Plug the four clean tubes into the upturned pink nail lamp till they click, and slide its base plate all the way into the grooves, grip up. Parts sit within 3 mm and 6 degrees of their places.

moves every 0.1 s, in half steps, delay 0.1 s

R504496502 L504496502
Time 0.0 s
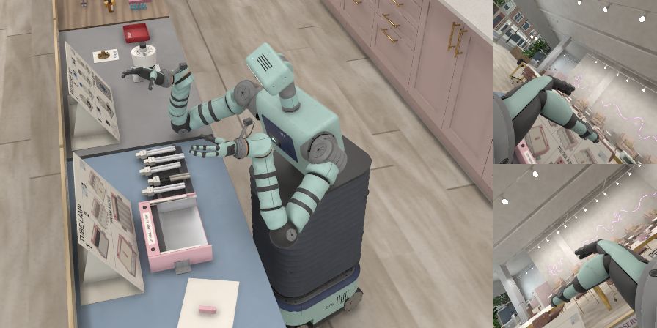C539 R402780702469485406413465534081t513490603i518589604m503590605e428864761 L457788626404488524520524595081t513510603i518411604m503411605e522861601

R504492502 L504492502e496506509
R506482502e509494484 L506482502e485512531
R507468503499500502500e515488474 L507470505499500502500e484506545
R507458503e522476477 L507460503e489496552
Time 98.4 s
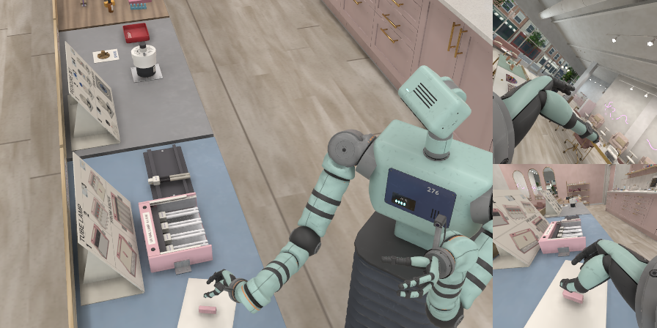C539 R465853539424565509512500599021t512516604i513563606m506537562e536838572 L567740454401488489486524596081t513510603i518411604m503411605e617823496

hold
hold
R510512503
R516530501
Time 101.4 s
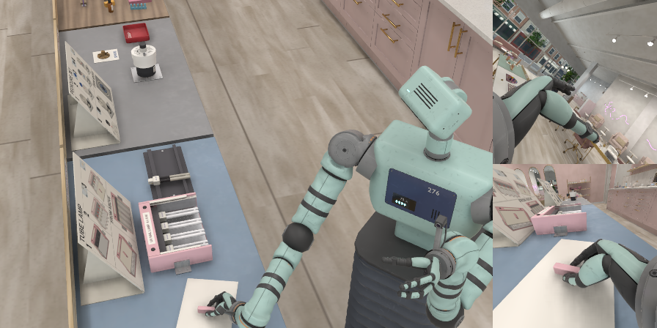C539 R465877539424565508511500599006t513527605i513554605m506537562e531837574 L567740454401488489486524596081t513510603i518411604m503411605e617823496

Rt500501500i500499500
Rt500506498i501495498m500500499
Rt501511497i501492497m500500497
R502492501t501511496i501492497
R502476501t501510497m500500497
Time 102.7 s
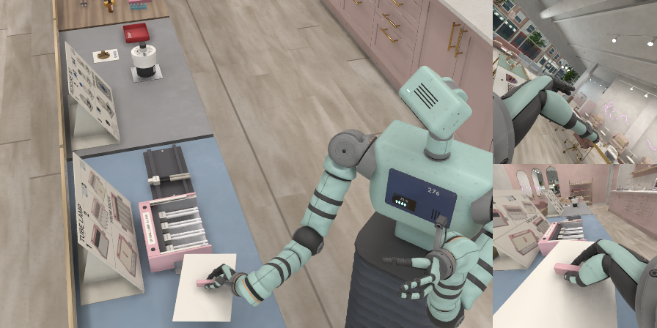C539 R465851546424565506508500600002t512530604i513552605m506537555e539841575 L567740453401488489486524596081t513510603i518411604m503411605e618823496

R509492601500490500500t502509497m500501498e514534594
R511496602500490500500
R510498599500488500500
R511498597500488500500e526516593
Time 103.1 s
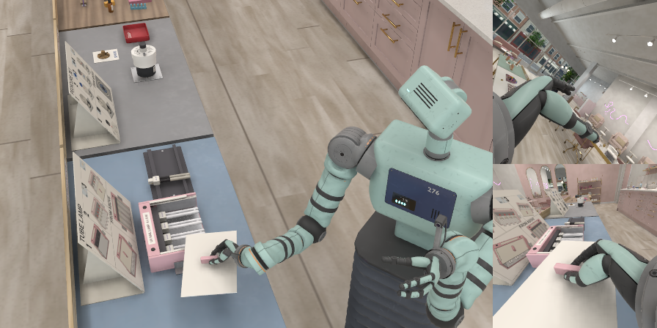C539 R467850568424566498499502600002t513530604i513552605m506538553e543849595 L567740454401488489486524596081t513510603i518411604m503411605e617823496

R510498599500490500500e528508594
R512498600500490500500
R512496600500490500500
R512498600498490499500
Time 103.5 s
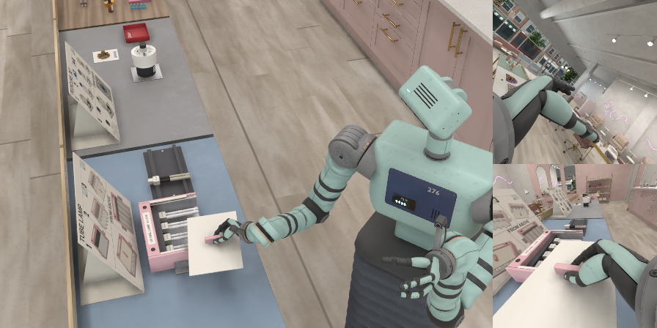C539 R469851589425566491490502599002t513530604i513552605m506538553e548850618 L567740454401488489486524596081t513510603i518411604m503411605e618823496

R510498599499490498500
R510496599501490498500
R512496600500490500500
R512496598498490499500
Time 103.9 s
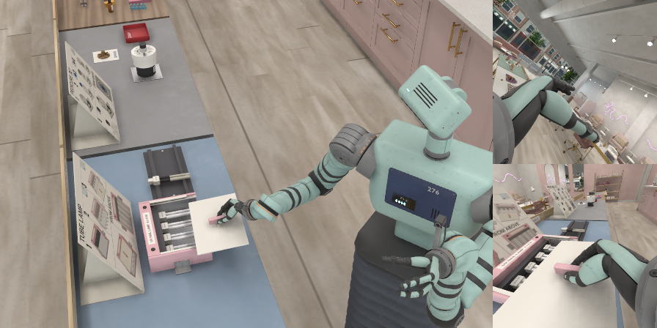C539 R471851611427566485482503598002t513530604i513552605m506538553e554843643 L567740454401488489486524596081t513510603i518411604m503411605e618823496

R512498591498490499500
R517508570497492497500
R518518543493496494500
R513514519
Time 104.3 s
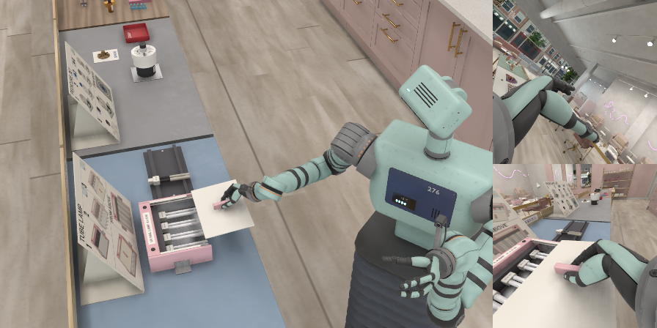C539 R474853628430568478475506597002t513530604i513552605m506538553e567834659 L567739454401488489486524596081t513510603i518411604m503411605e618823496

hold
hold
R502496501
hold
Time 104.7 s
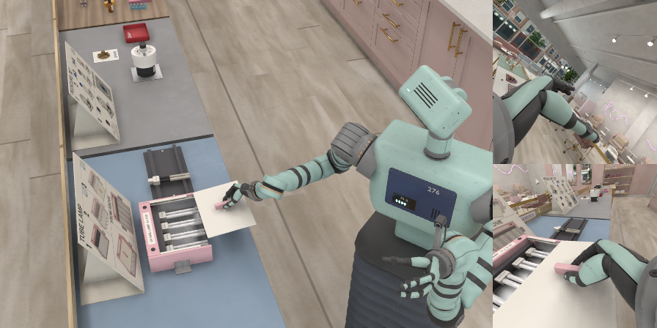C539 R474854629430568477475508597002t513530604i513552605m506538553e570834660 L567740454401488489486524596081t513510603i518411604m503411605e618823496

hold
hold
hold
hold
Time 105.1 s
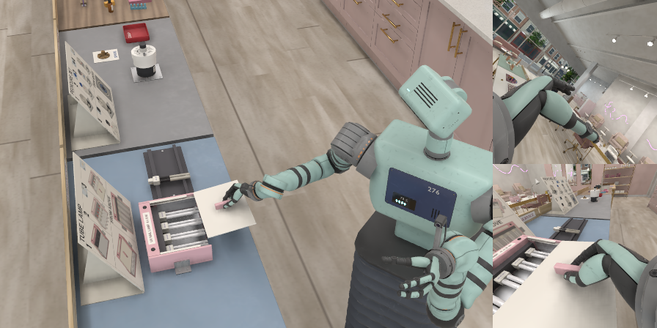C539 R474854629430568477475508597002t513530604i513552605m506538553e570833660 L567740454401488489486524596081t513510603i518411604m503411605e618823496

R503498497
hold
hold
hold
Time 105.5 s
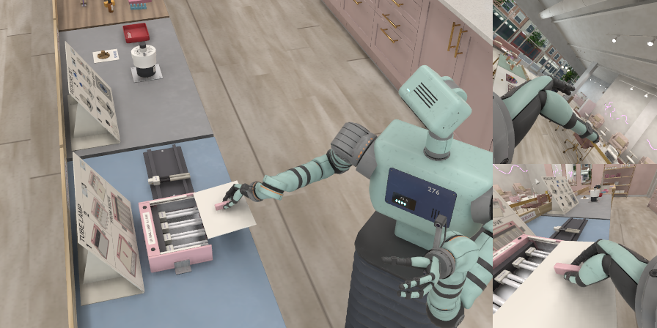C539 R474854629430568477475508597002t513530604i513552605m506538553e570834660 L567740454401488489486524596081t513510603i518411604m503411605e618823496

R505504497498500506500
R508512494499500510500
R509514492499500510500
R509514492499500510500
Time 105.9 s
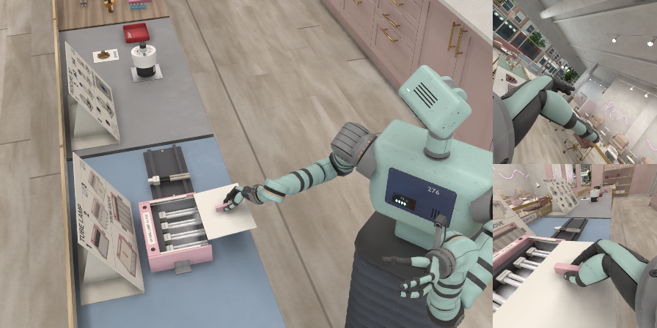C539 R475857628427565477475507597002t513530604i513552605m506538553e572835658 L567740454401488489486524596081t513510603i518411604m503411605e618823496

R506510495
R504506499
R500502506
R498500512502500501500
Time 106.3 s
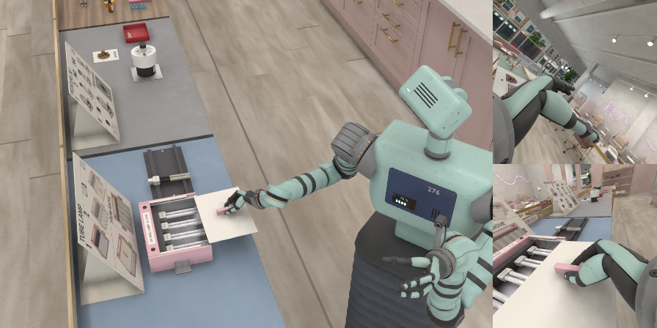C539 R475859627425562476475507597002t513530604i513552605m506538553e575837656 L567740454401488489486524596081t513510603i518411604m503411605e618823496

R498504508506500502500
R499508502510500503500
R501508498510500503500
R499504498508500502500
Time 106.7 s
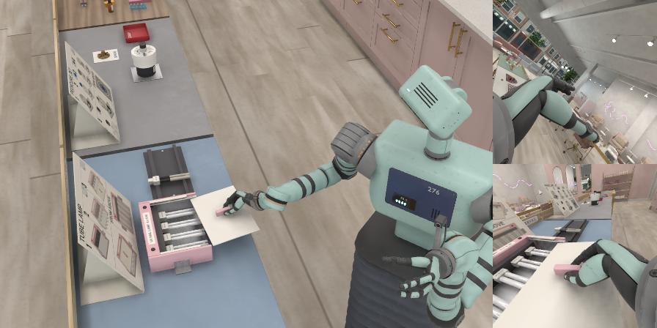C539 R475861629424562479475501597002t512530604i513552605m506538553e575837656 L567740454401488489486524596081t513510603i518411604m503411605e618823496

R492500493
R486496492499500502500
R491496495
R499496498
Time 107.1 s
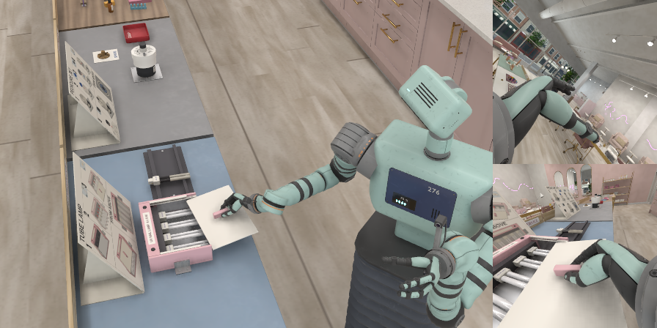C539 R472862627424562481475499597002t512530604i513552605m506538553e573838654 L567740454401488489486524596081t513510603i518411604m503411605e618823496

hold
Rt504508498
hold
hold
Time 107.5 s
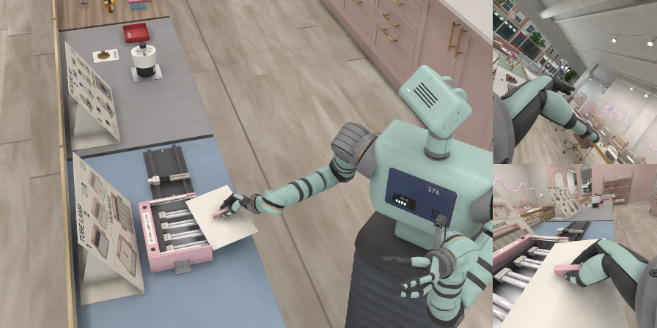C539 R472862627424562480475499597002t512530604i513552605m506538553e573838654 L567740454401488489486524596081t513510603i518411604m503411605e618823496

R513496498
R525496495
R530494498
R530490503
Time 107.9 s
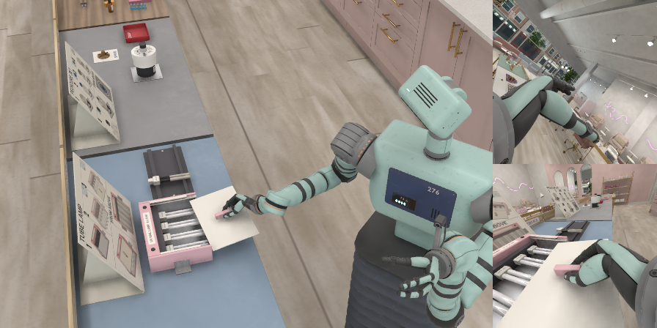C539 R476862627424562480475499597002t513530604i513552605m506538553e576838654 L567740454401488489486524596081t513510603i518411604m503411605e618823496

R522482504496502499500
R513472506494502498500
R503466505492500498500
R493466504492500498500
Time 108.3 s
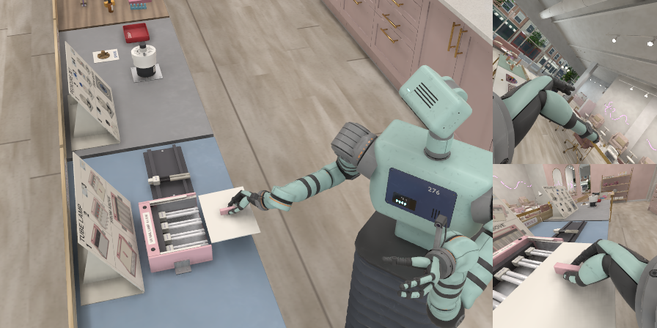C539 R479858628424562479475502597002t514530604i513552605m506538553e578837656 L567740454401488489486524596081t513510603i518411604m503411605e618823496

R483474501494500498500
R482484499
R488492498
hold
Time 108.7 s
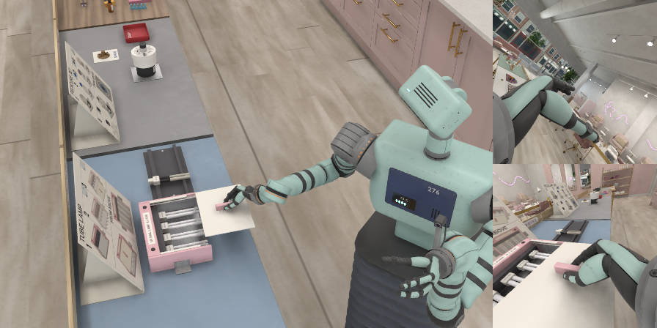C539 R475854628425562477475506597002t514530604i513552605m506538553e574836658 L567740454401488489486524596081t513510603i518411604m503411605e618823496

hold
R504494501
hold
hold
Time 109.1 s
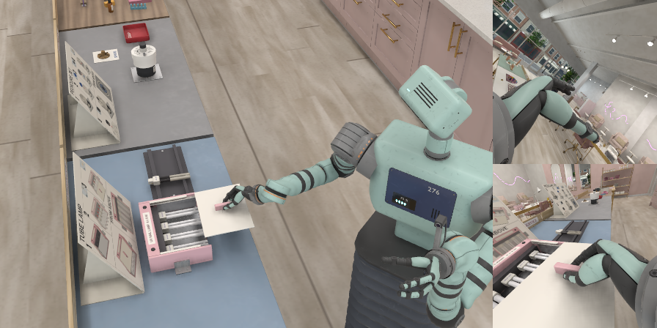C539 R475854628425562477475506597002t514530604i513552605m506538553e573836657 L567740454401488489486524596081t513510603i518411604m503411605e618823496

hold
R502500501501498502500
R502504501503496505500
R504504501503494505500t500509497
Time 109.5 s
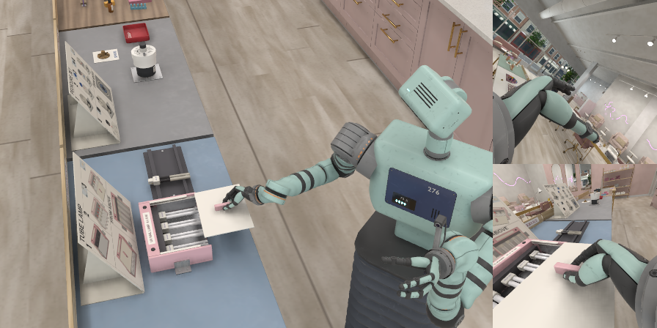C539 R474855628425561477474505597002t514530604i513552605m506538553e573836657 L567740454401488489486524596081t513510603i518411604m503411605e618823496

R504502501503496503500
R502502501503496503500
R502504499503496505500
R502508499
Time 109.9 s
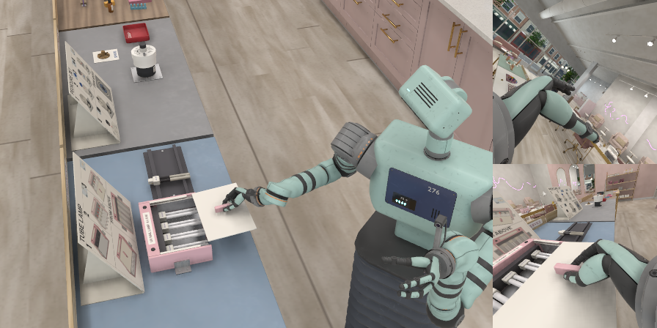C539 R474857628424560475471502596002t513530604i513552605m506538553e575835658 L567740454401488489486524596081t513510603i518411604m503411605e618823496

R502508501501498502500
R502504501
hold
hold
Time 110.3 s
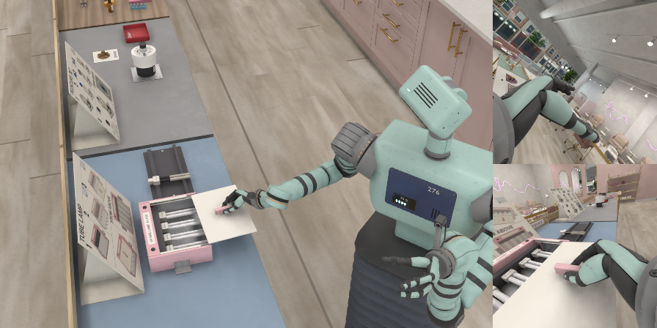C539 R474859628423559475470501595002t513530604i513552605m506538553e576836657 L567740454401488489486524596081t513510603i518411604m503411605e618823496

hold
hold
hold
hold
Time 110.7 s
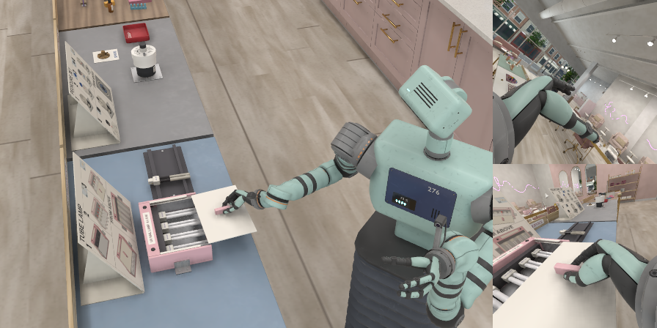C539 R474859628423559475470501595002t513530604i513552605m506538553e576836657 L567740454401488489486524596081t513510603i518411604m503411605e618823496

hold
R502494501
hold
hold
hold
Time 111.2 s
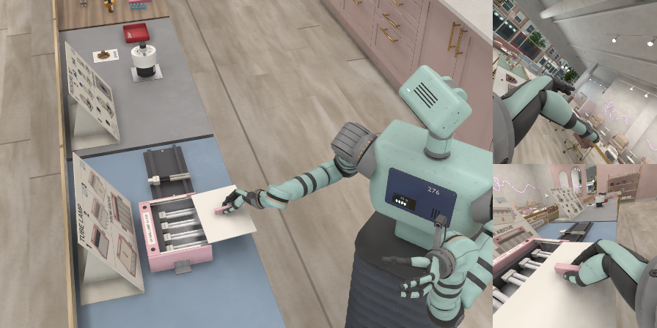C539 R474859628423559475470501595002t513530604i513552605m506538553e576836657 L567740454401488489486524596081t513510603i518411604m503411605e618823496

R502498501500504500500
R500500500498508501500
R500500500
R499498504500502500500
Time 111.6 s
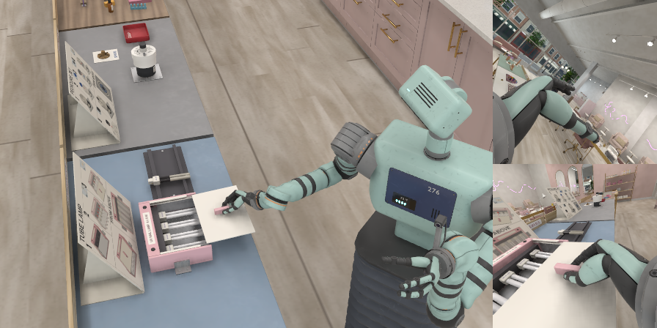C539 R474859628422559477473502596002t513530604i513552605m506538553e576837656 L567740454401488489486524596081t513510603i518411604m503411605e618823496

R501500504504500501500
R501502502506500502500
R502506501506500502500
R501506498
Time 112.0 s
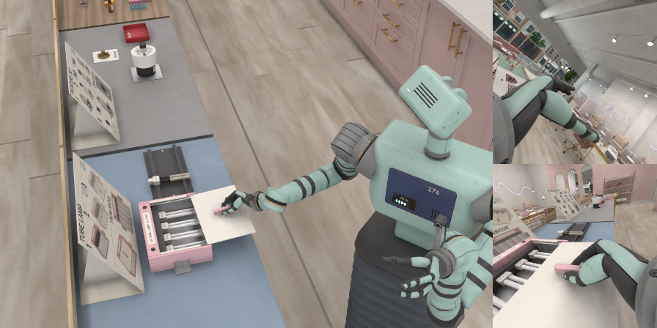C539 R473861629422559479473499596002t513530604i513552605m506538553e576837655 L567740454401488489486524596081t513510603i518411604m503411605e618823496

R499502496502500501500
R497498495
R497496497501500502500
R501496498
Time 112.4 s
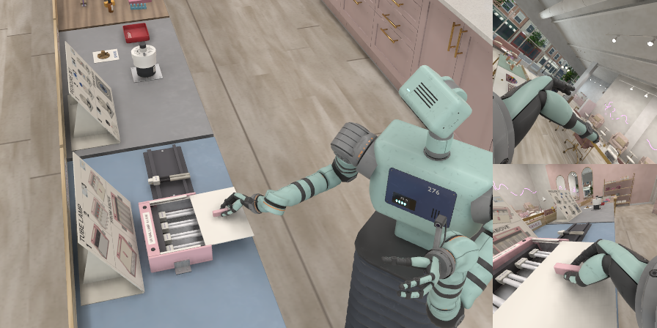C539 R472862628422559480473498596002t513530604i513552605m506538553e575838654 L567740454401488489486524596081t513510603i518411604m503411605e618823496

R504496499500500500500
hold
hold
R502496501
hold
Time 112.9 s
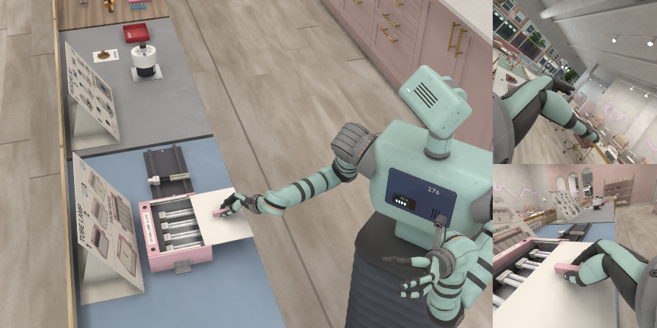C539 R472862628421559480473497596002t513530604i513552605m506538553e575838654 L567740454401488489486524596081t513510603i518411604m503411605e618823496

hold
R487494494501502498500
R472496489501504498500
R458496487
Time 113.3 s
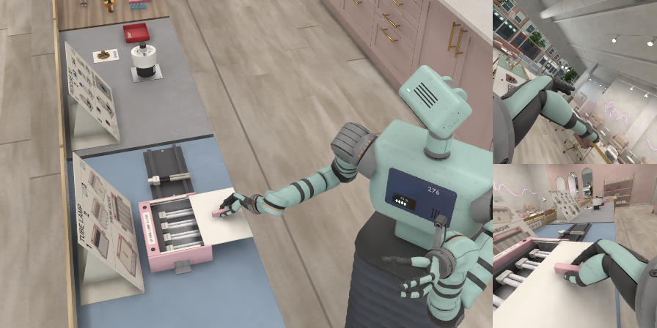C539 R471862627422559480474497596002t513530604i513552605m506538553e573839653 L567740454401488489486524596081t513510603i518411604m503411605e618823496

R450496485
R440496484499500502500
R434498484
R432498482
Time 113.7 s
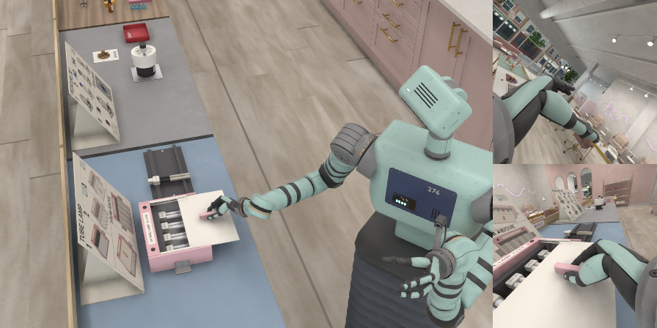C539 R459862624421559481475497597002t513530604i513552605m506538553e562841649 L567740454401488489486524596081t513510603i518411604m503411605e618823496

R434498482
R440498484
R452496488
R465496492
